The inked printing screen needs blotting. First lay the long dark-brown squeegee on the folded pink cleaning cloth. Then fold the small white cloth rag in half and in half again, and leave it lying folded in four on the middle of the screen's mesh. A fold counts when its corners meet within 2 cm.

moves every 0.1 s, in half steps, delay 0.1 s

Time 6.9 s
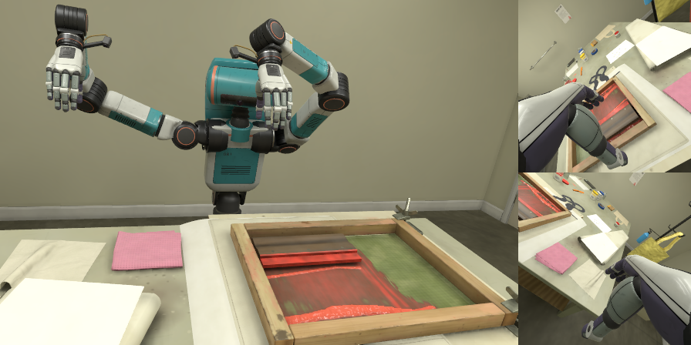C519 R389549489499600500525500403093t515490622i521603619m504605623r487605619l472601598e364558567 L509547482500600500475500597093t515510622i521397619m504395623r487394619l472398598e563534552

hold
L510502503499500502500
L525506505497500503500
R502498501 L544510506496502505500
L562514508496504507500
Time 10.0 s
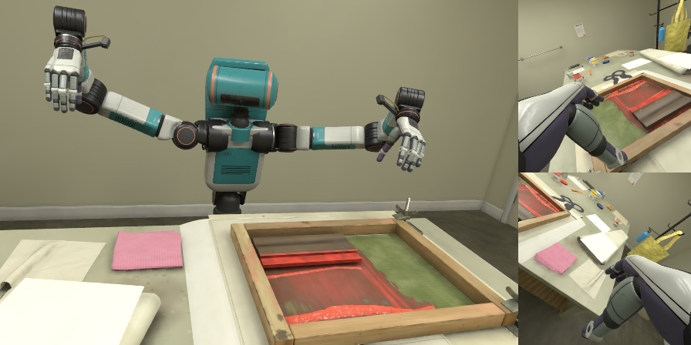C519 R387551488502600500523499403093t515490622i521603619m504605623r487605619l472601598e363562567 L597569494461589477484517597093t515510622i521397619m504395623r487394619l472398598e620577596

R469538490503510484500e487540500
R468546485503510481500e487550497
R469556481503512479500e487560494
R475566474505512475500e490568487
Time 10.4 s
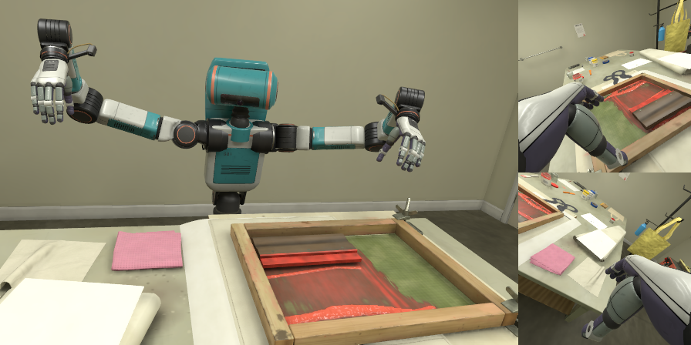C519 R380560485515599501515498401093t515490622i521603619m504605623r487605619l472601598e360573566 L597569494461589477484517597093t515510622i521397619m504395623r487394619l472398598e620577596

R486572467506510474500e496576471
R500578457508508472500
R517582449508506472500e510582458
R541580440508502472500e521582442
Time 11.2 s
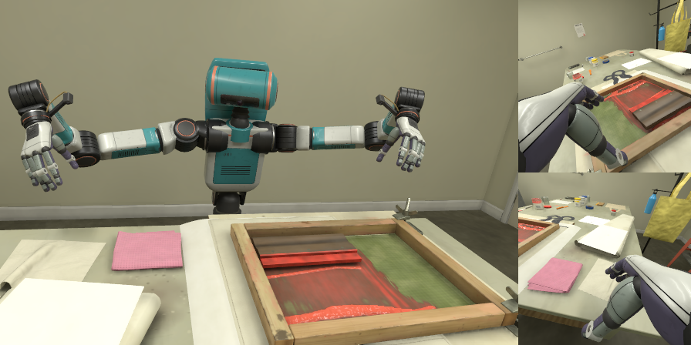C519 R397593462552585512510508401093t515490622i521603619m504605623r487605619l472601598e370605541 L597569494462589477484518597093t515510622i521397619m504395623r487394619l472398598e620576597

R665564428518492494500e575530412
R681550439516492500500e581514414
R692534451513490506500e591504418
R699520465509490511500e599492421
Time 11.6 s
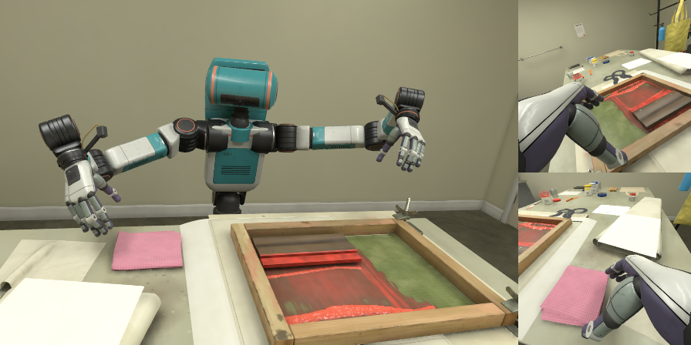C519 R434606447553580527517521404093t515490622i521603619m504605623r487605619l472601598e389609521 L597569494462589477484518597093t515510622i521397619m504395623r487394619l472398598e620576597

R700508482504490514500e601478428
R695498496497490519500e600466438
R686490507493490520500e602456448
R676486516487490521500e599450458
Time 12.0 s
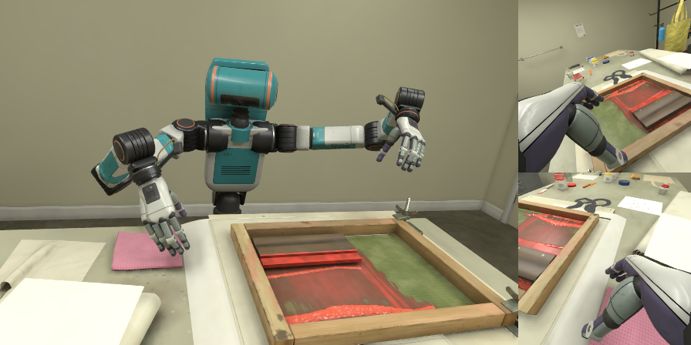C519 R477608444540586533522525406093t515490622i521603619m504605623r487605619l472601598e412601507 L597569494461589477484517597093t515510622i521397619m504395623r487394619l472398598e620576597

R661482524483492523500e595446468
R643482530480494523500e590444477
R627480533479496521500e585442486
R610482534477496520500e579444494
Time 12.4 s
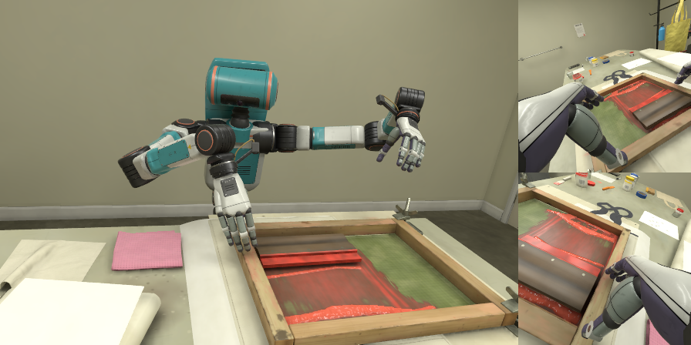C519 R511605449522595523524518405093t515490622i521603619m504605623r487605619l472601598e433588502 L597569494461589477484517597093t515510622i521397619m504395623r487394619l472398598e620576597

R595484531477496517500e572448499
R579484528479498516500e563452504
R566486525480498514500e552458507
R553488521480498512500e540464508
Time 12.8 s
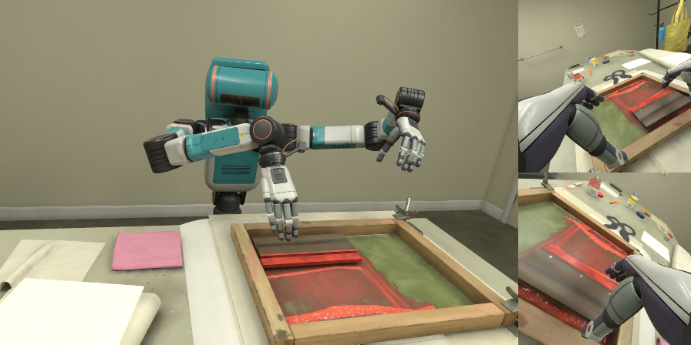C519 R530601455508599507525505403093t515490622i521603619m504605623r487605619l472601598e447578502 L597569494461589478484517597093t515510622i521397619m504395623r487394619l472398598e620576597

R541490517484498510500e535472509
R529490512489500507500e525480508
R519494508492500503500e520486504
R509498505
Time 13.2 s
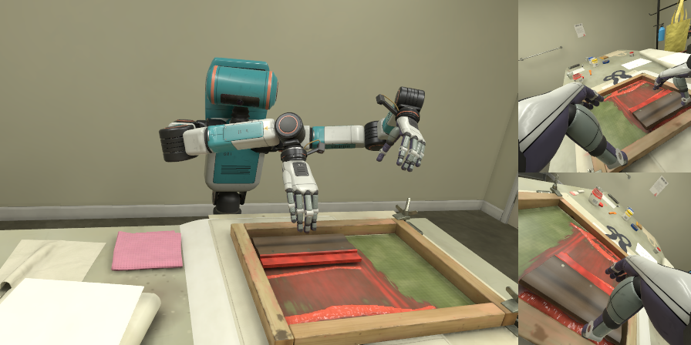C519 R538599458502600496525496403093t515490622i521603619m504605623r487605619l472601598e453573504 L597569494461589477484517597093t515510622i521397619m504395623r487394619l472398598e620576597

hold
hold
hold
R504510498t500501500i500499500m500499500r500499500
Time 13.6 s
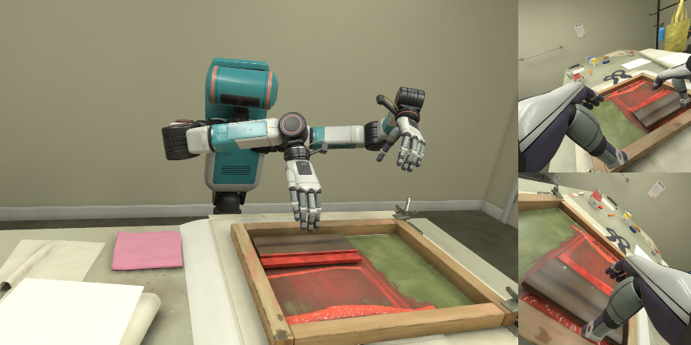C519 R539599458502600495526495403093t515490622i521603619m504605623r487605619l472601598e453573504 L597569494461589477484517597093t515510622i521397619m504395623r487394619l472398598e620576597

R508520497m500498500l500499501
R511532493t500504501i500498501m500499500r500498500
R512538492t500513502i500494502m500496501
R508538494t500501500i500501500m500499500
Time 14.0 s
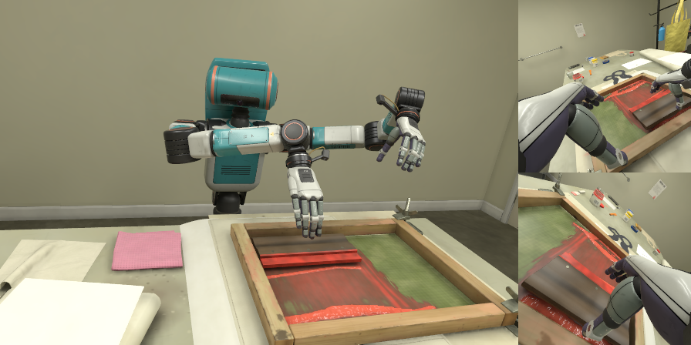C519 R541606457501600495526495403092t515495623i521601620m504603623r488603620l472600599e455576503 L597569494461589477484517597093t515510622i521397619m504395623r487394619l472398598e620576597

R505532497t500507501i500498501m500497500
R501528498t500494498i500502499m500501499
R500522500t500495499m500501500
R499512502
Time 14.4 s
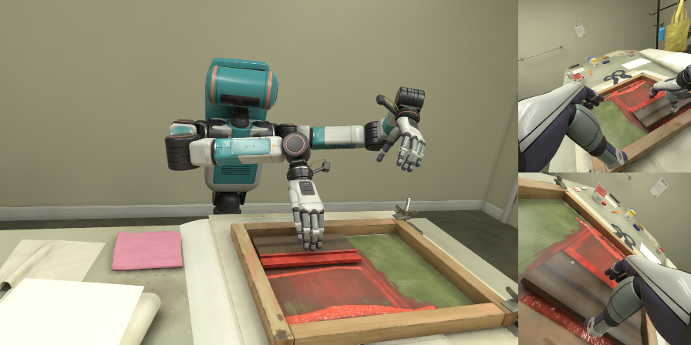C519 R542612456502600495526495403092t515495622i521601620m504602623r488603620l472600599e456580503 L597569494461589477484517597093t515510622i521397619m504395623r487394619l472398598e620576597

hold
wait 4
R500496500
hold
hold
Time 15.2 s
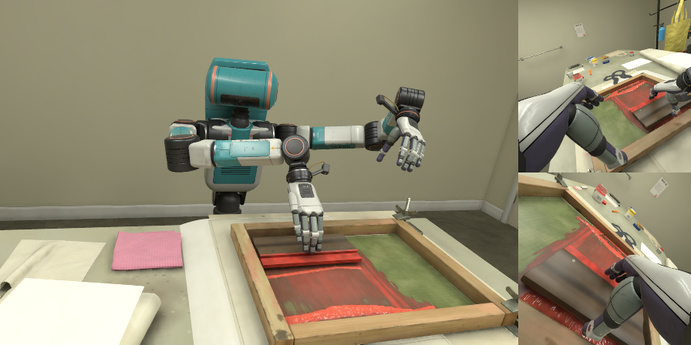C519 R542613456502600495526495403093t515492622i521601620m504603623r488603620l472600599e455580503 L597569494461589477484517597093t515510622i521397619m504395623r487394619l472398598e620576597

hold
R499502502
R499506502499498502500
R499510502
R500510500500500500500
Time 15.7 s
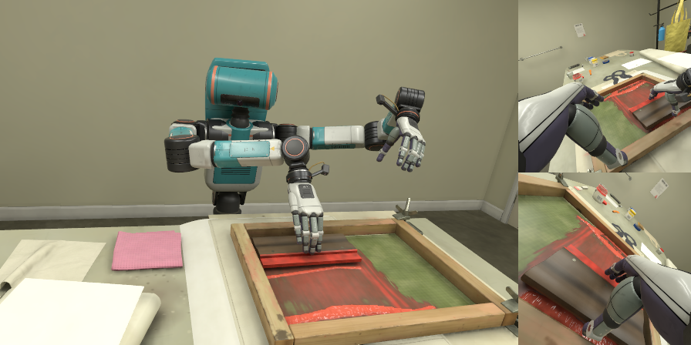C519 R542614456501600495526495404093t515492622i521601620m504603623r488603620l472600599e455581503 L597569494461589477484517597093t515510622i521397619m504395623r487394619l472398598e620576597

R500508500
R499508502
R499510502
R500510500e497498500
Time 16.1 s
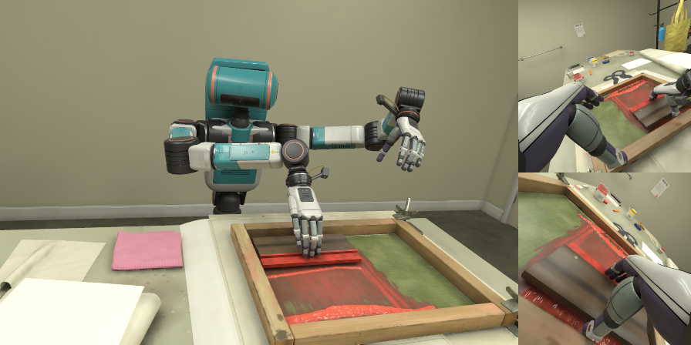C519 R542616456501600495526495404093t515492622i521601620m504603623r488603620l472600599e455582503 L597569494461589477484517597093t515510622i521397619m504395623r487394619l472398598e620576597

R500510500
R499514502
R500500500
R500498500m500499500
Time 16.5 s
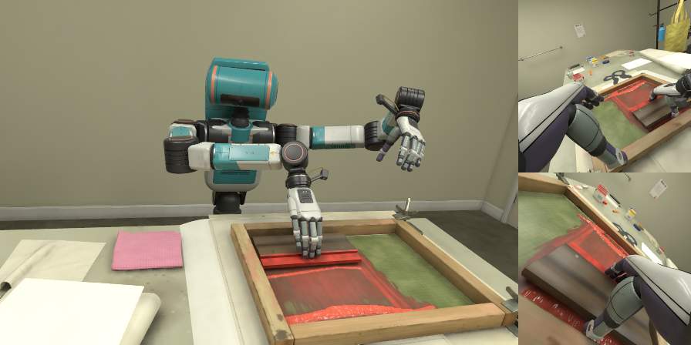C519 R542616456501600494526494404093t515493622i521602620m504604623r488603620l472600599e455581503 L597569494461589477484517597093t515510622i521397619m504395623r487394619l472398598e620576597

hold
R499500502500500500500m500499500
hold
hold
R500506500503500500500
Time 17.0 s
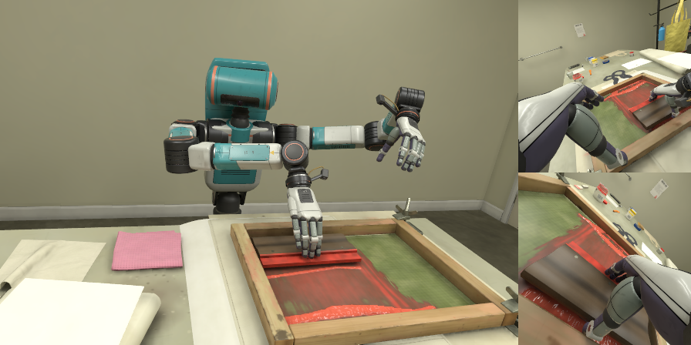C519 R542616456501600494526494404093t515492622i521602620m504603623r488603620l472600599e455581503 L597569494461589477484517597093t515510622i521397619m504395623r487394619l472398598e620576597

R500512500
R500516500
R500518500
Rt500502500m500495501r500497500l500498501
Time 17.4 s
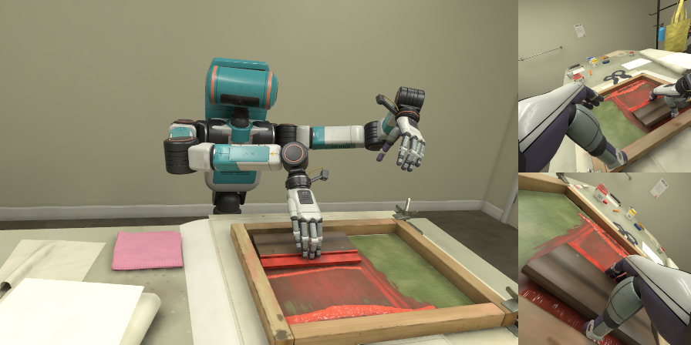C519 R542618456502600494526494404093t515493622i521603619m504604622r488603620l472600599e455582503 L597569494461589477484517597093t515510622i521397619m504395623r487394619l472398598e620576597

Rt500504500i500499500m500493501r500495500l500497502
Ri500499500
Rt500503500m500493501r500501500
Rt500503500m500492501l500497501
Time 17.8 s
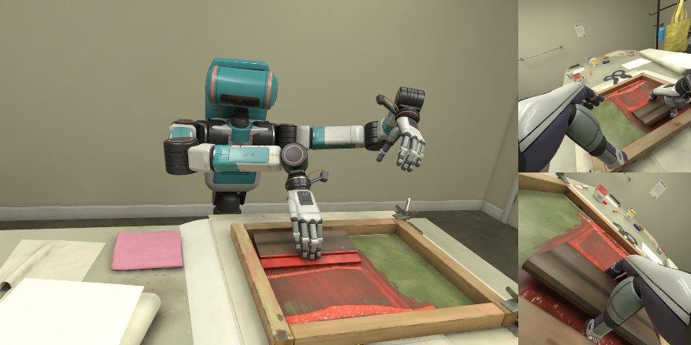C519 R542618456502600493526493404091t515497622i521603619m504604622r488601619l472597601e455582503 L597569494461589477484517597093t515510622i521397619m504395623r487394619l472398598e620576597

Rt500503500i500501500l500496502
Rt500503500l500498501
Rt500504500
Rl501498501
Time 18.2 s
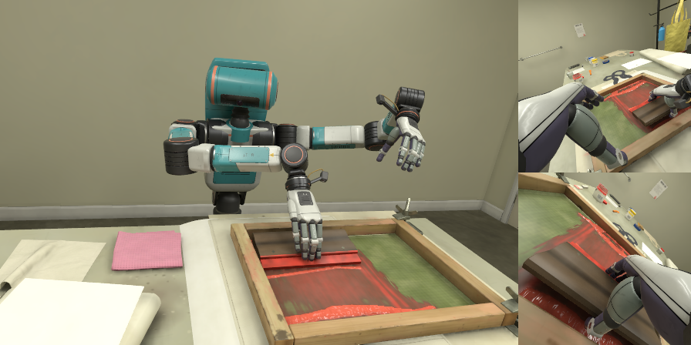C519 R542618456502600493526493404088t515501622i521604619m504604622r487603619l472594602e455582503 L597569494461589477484517597093t515510622i521397619m504395623r487394619l472398598e620576597

Rt500503500l501496501
Rt500503500l500496502
Rt500498500l500498501
hold
Rt500512500i500494502m500493502r500498501l500506498
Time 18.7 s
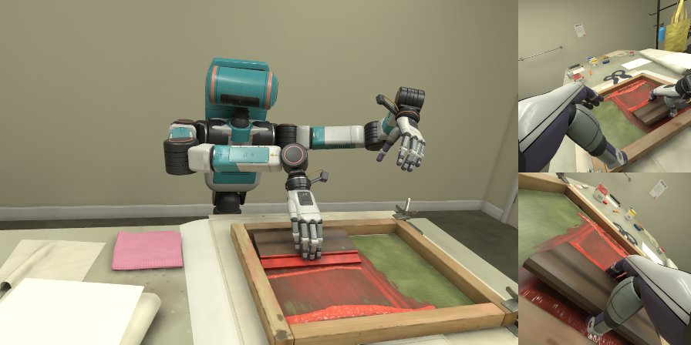C519 R542618456502600493526493404088t515501622i521604619m504604622r487603619l472590604e455583503 L597569494461589477484517597093t515510622i521397619m504395623r487394619l472398598e620576597

Rt501527498i499487504m500489502r500496501
Rt502538494i499481504m500484502r500495501
Rt502532495i499481504m500483501r500494501
Rt502530495i500478504m500482501r500493502l500499500
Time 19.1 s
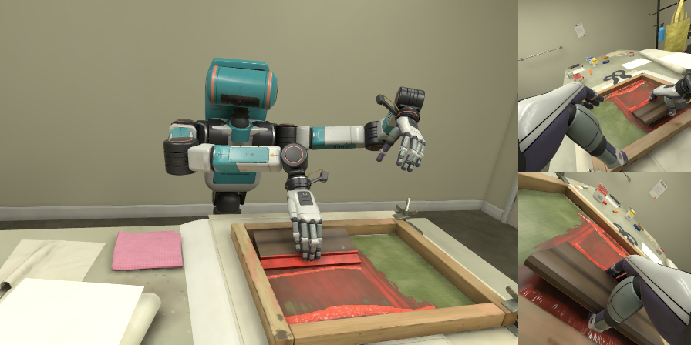C519 R542618456502600493526493404076t515511622i521602620m504602622r487602619l472596601e454583503 L597569494461589477484518597093t515510622i521397619m504395623r487394619l472398598e620576597

Rr501492502
Rt501528495
hold
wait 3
R499502502509500502500
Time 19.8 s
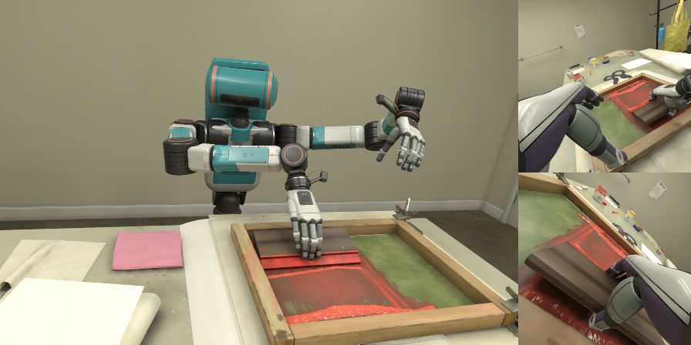C519 R542618456502600493526492404076t516511621i521602620m504601622r488602620l472595602e454583503 L597569494461589477484517597093t515510622i521397619m504395623r487394619l472398598e620576597

R499492502510502503500
R499484502509502502500
R497474500
R493460499
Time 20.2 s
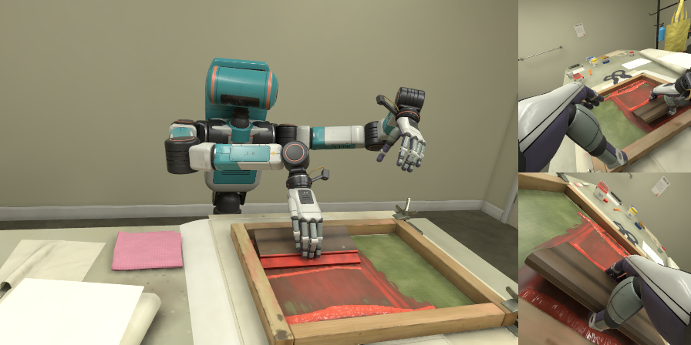C519 R542616456501600496526496403073t516512621i521600620m503600623r488600620l472595602e456581503 L597569494461589477484517597093t515510622i521397619m504395623r487394619l472398598e620576597

R490454499504500501500t501527495i499480503m501481500l500499501
R478452495t500517495i499480501m501482498r500501500l500496502
R463444494t499513496i500482500m501485497l500493503
R436456498500504500500i500485500m500489498l501492503e450478497
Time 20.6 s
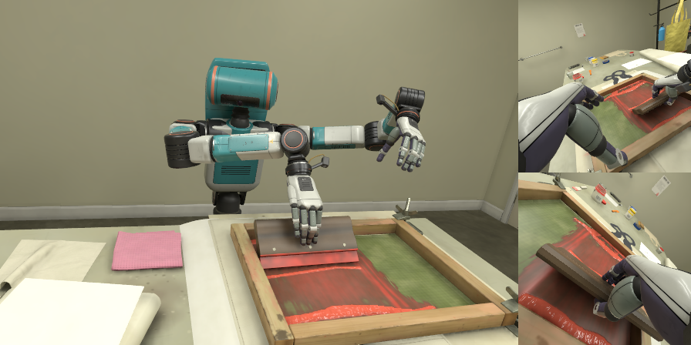C519 R539605455501600498526497403029t517536618i521579624m504580622r488595621l472592603e453576503 L598569494461589478484517597093t515510622i521397619m504395623r487394619l472398598e620576597

R415478498500506500500t500511496i500487498m500490498l501493502e425486496
R403492496502506501500t500513495i499487497m500489498r500501500l500492502
R399496495502506501500t501516494m500489498l500491502
R396498495502508501500t503524490i499489497m499485497l499502500
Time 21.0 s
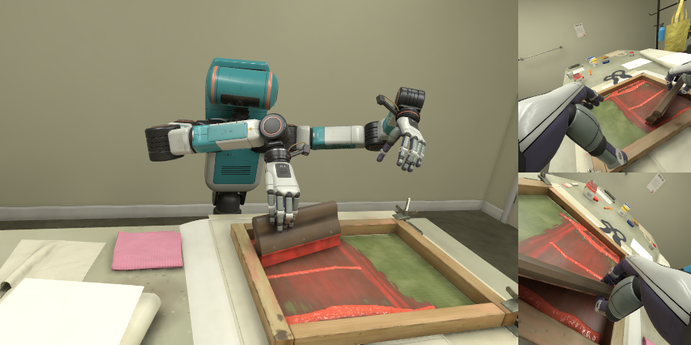C519 R522601455501600497523497403024t513533620i521568623m505575621r488597621l473584606e435575503 L598569494461589477484517597093t515510622i521397619m504395623r487394619l472398598e620576597

R392504494502510501500t506527488m499486498
R387514493505510504500t509528488m498483497r500501500l498502500e413508515
R387518493507512504500m497480495l500499500e418508519
R393516498509512505500t508527489i499480497m498483496e426510521
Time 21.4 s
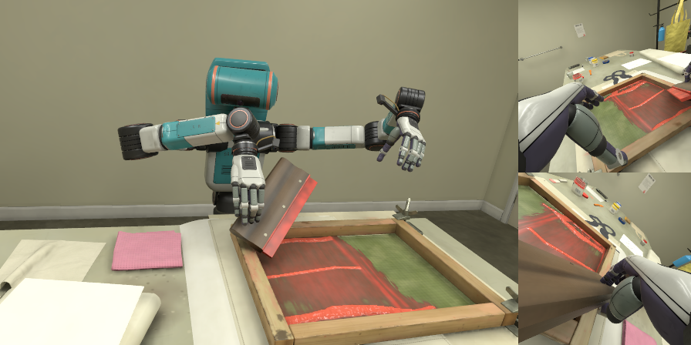C519 R500599454502600494519494402031t516531621i521578623m505576623r488598621l472586605e416577506 L597569494461589477484517597093t515510622i521397619m504395623r487394619l472398598e620576597

R396514498508510507500t501527488i499479496m500488497e432510524
R398512497508508507500t500527488l500502500e430508530
R398508497507508504500e433508532
R402500498506508502500t500525489i500482496m501490497e440504533
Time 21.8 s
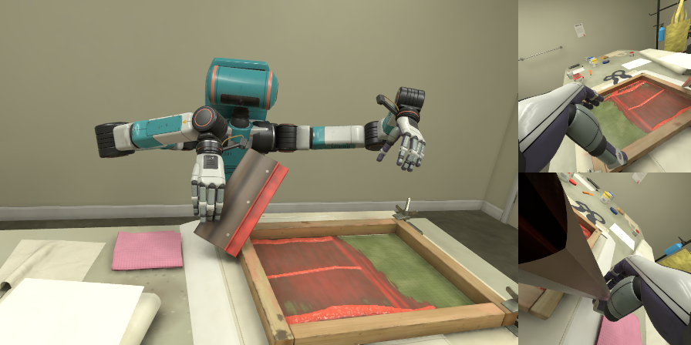C519 R478601453501600496514496401023t518534621i520572622m504572622r488598621l472585605e400579513 L597569494461589478484517597093t515510622i521397619m504395623r487394619l472398598e620576597

R403498499503508503500
R405504497503506503500i500482496m501490498l500498500
R412514498503506500500
R436534501503504500500m500489497l500499500
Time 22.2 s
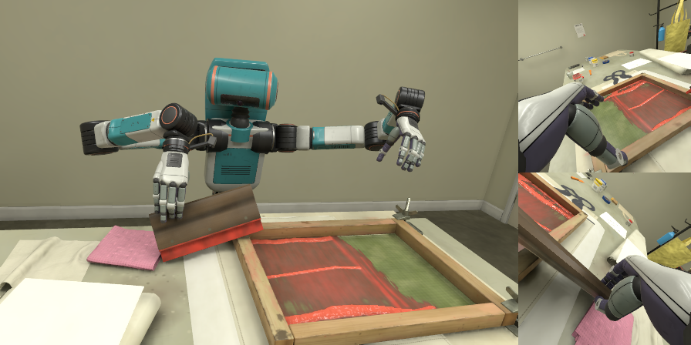C519 R457601453500600497509497400021t515534621i521570622m504572622r488598621l472585605e387581521 L597569494461589477484517597093t515510622i521397619m504395623r487394619l472398598e620576597

R465556501t503526488l500504499
R484564500t504529487i500487497m500490498l500505499
R494562500t505533484m500493499
R499554504
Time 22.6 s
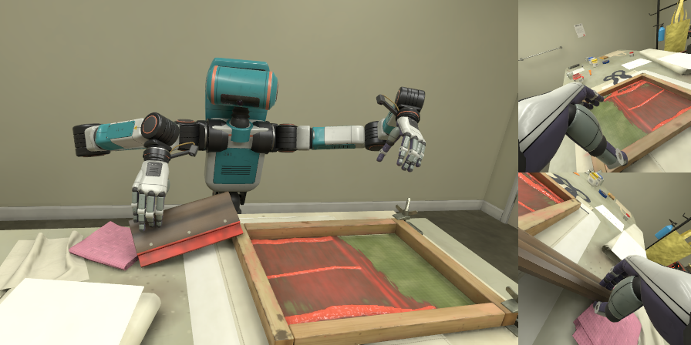C519 R450609453500600496508496400028t514526624i521568622m504570621r488598621l472589604e382586525 L598569494461589477484517597093t515510622i521397619m504395623r487394619l472398598e620576597

R500552500t506540480i500488497m500492498l500499500 L498500496
R500556497 L498502490
R497558497e503506497 L498502490
R497542500513502503500t507539481i499485497l500503499
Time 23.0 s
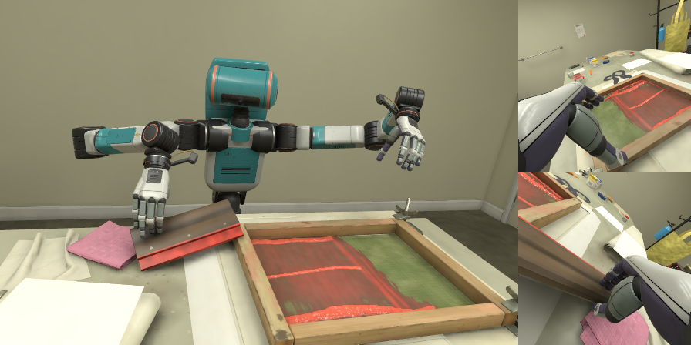C519 R451613453501600493508493401031t512525623i521571622m504571622r488598621l473588604e380587526 L598569495461589477484517597093t515510622i521397619m504395623r487394619l472398598e620576597

hold
hold
R497540497l499502499
hold
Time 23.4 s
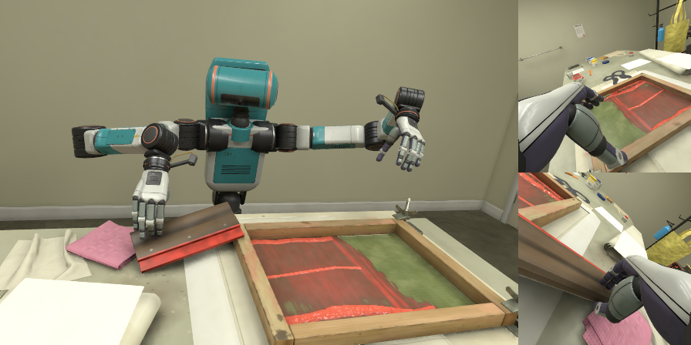C519 R450613453502600492508492401031t512527623i522573622m505573622r488598621l473591603e380587527 L597569494461589477484518597093t515510622i521397619m504395623r487394619l472398598e620576597

R497540497515500505500 L498500496
R497534497514494499500l500504499 L497500495
R498528496515484495500
R500522494513480490500
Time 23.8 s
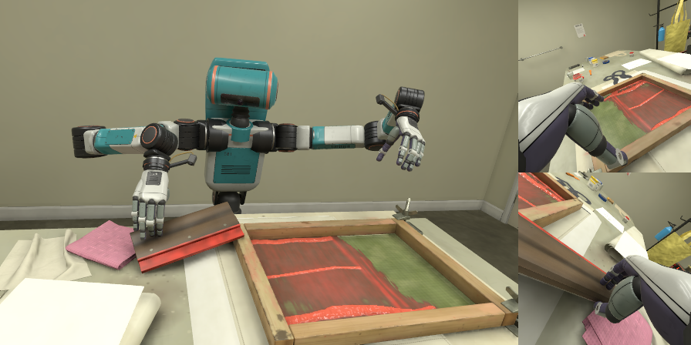C519 R450613453504600493512492401031t513527623i521573622m504572622r488598621l472594602e379587528 L597569495461589477484518597093t515510622i521397619m504395623r487394619l472398598e620576597

R504514495512478489500
R505506497510478488500t506533484i500485497m500490498r500501500l500499501
R508502497509478487500t505521489i500490498m500494499
R510500495506478487500t506521489i500491498
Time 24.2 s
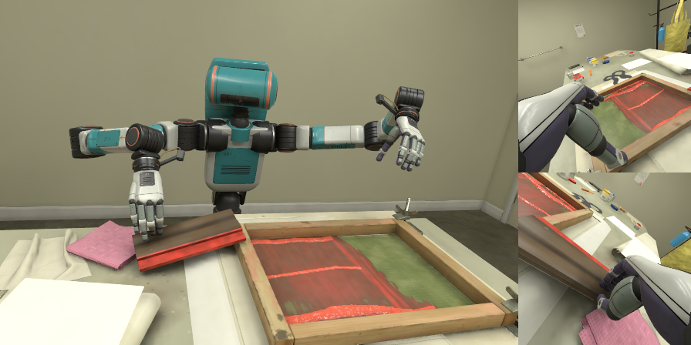C519 R450613453513599498527495404009t514543618i520566621m504567621r488599621l472595602e377588530 L597569494461589477484518597093t515510622i521397619m504395623r487394619l472398598e620576597

R505494497502480489500t502508497i500495499m500497500r500501500l500498501
R503492500499488492500i500494498m500497500
R502496501t502507497i500492498
Rt499479509i500510502m500506503r499505498 L502500501
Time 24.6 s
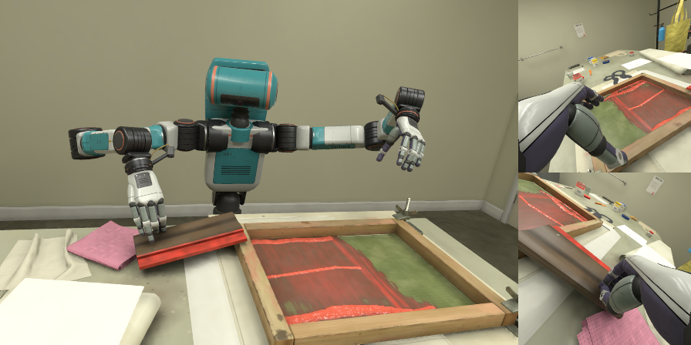C519 R452612452520598502538494408000t516554613i521562621m504561620r488600621l472593603e377589530 L597569494461589477484518597093t515510622i521397619m504395623r487394619l472398598e620576597

Rt499482509i500507502m500504503r499501498l500497501
Rt499485508i500504502m500500503r500499499l500496502 L499498502
Rm500497501r500496500
Ri500496500m500495500r500495500
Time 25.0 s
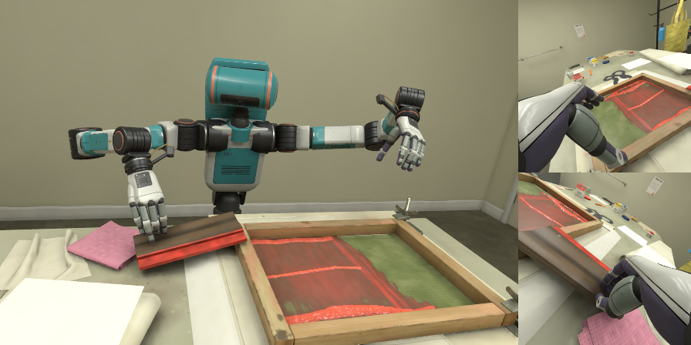C519 R452612452520598502537494407013t515538622i521568623m504563623r487600620l472590604e376589530 L597569494461589477484517597093t515510622i521397619m504395623r487394619l472398598e620576597

R499500502t500502500i500493499m500494500l500496501
Ri500493499r500496500l500496501
Rm500494500r500496500 L500500500
Rt500502500m500493499r500496500l500500501
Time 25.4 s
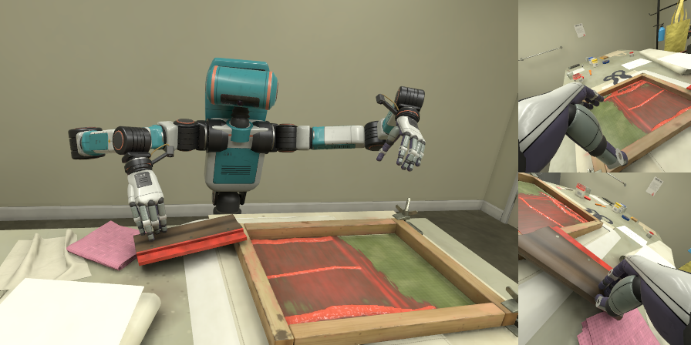C519 R452612452520598501537494408006t515539622i521561622m504558624r487595620l472585605e376589530 L597569494461589477484517597093t515510622i521397619m504395623r487394619l472398598e620576597

R500502500i500498500r500496500
Rt500502500m500495499r500496500l500499500
Rt500502500i500498500r500496500l500497501
R496498505t499495500i500501500m500508500r500474501l500481503
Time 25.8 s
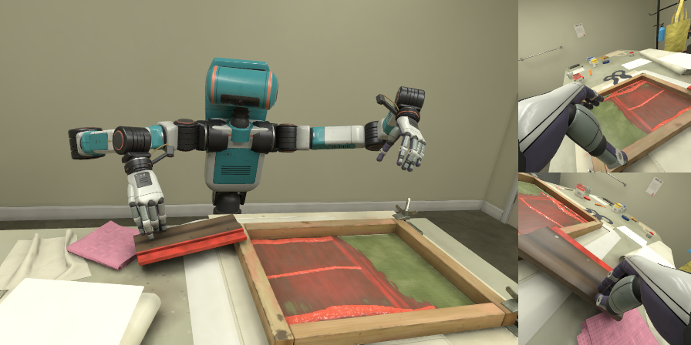C519 R452612452520598502538494408000t516541622i521559622m504552623r487590620l472585605e377589530 L597569494461589477484517597093t515510622i521397619m504395623r487394619l472398598e620576596

R491484508t499491500i500505501m500514500r500475500l500483502
R488472508t500488500i500508501m500518499r500483499l500490501
R488468505500500500500t500488500i500510501m500513500r500500499l501501500
R482472503502506501500t500488500i500511500m500510500r500507499l500507499
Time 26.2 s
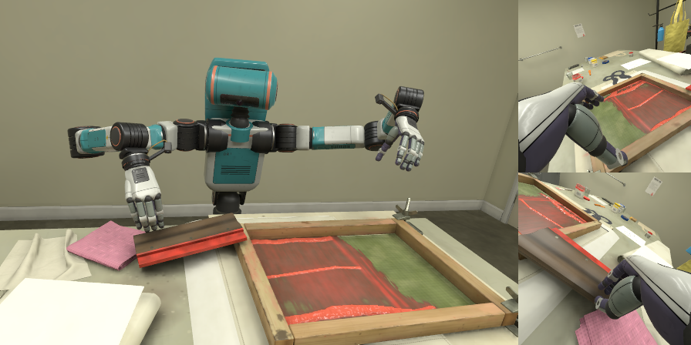C519 R449608454520598502537494407019t515532622i521564623m504567622r487567620l472569608e375588532 L597569494461589477484518597093t515510622i521397619m504395623r487394619l472398598e620576597

R469482502502516504500t500488500i500511500m500508501r500510500l500509499
R459492505502526507500t500488500i500511500m500509500r500511500l500509499
R451500508502534510500t500489500i500511500m500510500r500511500l500509498
R445504506502536510500t500489500i500511500m500511500r500511500l500509498
